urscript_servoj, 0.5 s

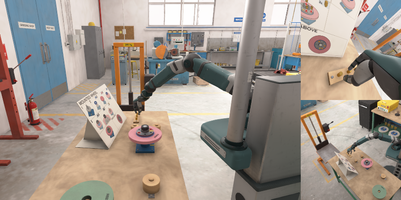R joints -30 60 66 16 5, 690 381 66, -2 5 -100, 90 43 0, 10, tips 15 29 124, 15 65 125, 6 43 75. Torso joints 656. Base. Camera -561 610 572, 92 -24 -31, -25 -97 0
servoj([-0.5195, 1.0552, 1.1583, 0.2752, 0.0895])
rq_move(229)
set_thumb([0.015, 0.029, 0.124])
set_index([0.015, 0.065, 0.125])
set_middle([0.006, 0.043, 0.075])
set_torso([0.656])
set_base([0.000, 0.000, 0.0000])

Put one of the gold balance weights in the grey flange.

servoj([-0.5260, 1.0760, 1.1516, 0.2610, 0.0864])
set_index([0.015, 0.065, 0.126])
set_base([0.000, 0.000, 0.0001])
